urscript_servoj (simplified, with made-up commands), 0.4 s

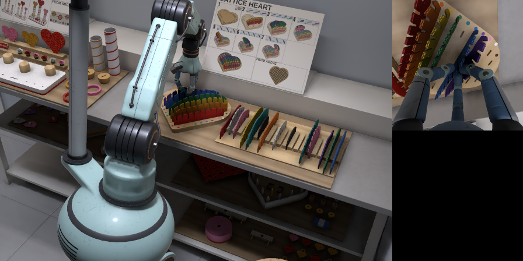R joints -37 39 82 -2 58 -33, 415 345 870, -12 -1 -99, 33 94 -5, 11, tips 0 -16 146, 10 7 146, -10 7 146. Torso joints 231. Base. Camera -546 -914 1906, 49 62 -61, 78 -62 0
servoj([-0.6405, 0.6771, 1.4234, -0.0395, 1.0117, -0.5727])
rq_move(236)
set_thumb([0.000, -0.016, 0.146])
set_index([0.010, 0.007, 0.146])
set_middle([-0.010, 0.007, 0.146])
set_torso([0.231])
set_base([0.000, 0.000, 0.0000])

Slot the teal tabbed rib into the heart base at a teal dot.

servoj([-0.6424, 0.6604, 1.4196, -0.0391, 1.0321, -0.5717])
rq_move(228)
set_thumb([0.000, -0.015, 0.147])
set_index([0.014, 0.008, 0.147])
set_middle([-0.013, 0.007, 0.147])
